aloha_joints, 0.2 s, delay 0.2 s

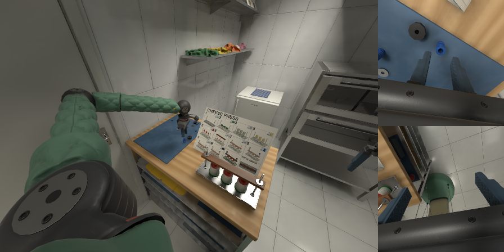R joints 92 53 -81 118 -84 99 -114, 670 -213 1200, 0 0 -100, 0 -100 0, 110. L joints 97 82 -110 113 -94 77 -37, 626 557 989, 0 0 -100, -92 -38 0, 34. Torso joints 764. Base. Head 42 34. Camera 128 62 1541, 61 55 -57, 67 -74 0
[1.700, 1.433, -1.928, 1.966, -1.646, 1.347, -0.641, 0.31, 1.611, 0.923, -1.415, 2.065, -1.464, 1.720, -1.989, 1.00, 0.764, 0.000, 0.000, 0.000, 0.733, 0.597]

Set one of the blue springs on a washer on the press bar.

[1.684, 1.428, -1.932, 1.959, -1.655, 1.329, -0.640, 0.31, 1.611, 0.921, -1.416, 2.064, -1.464, 1.720, -1.988, 1.00, 0.763, 0.000, 0.000, 0.000, 0.733, 0.597]
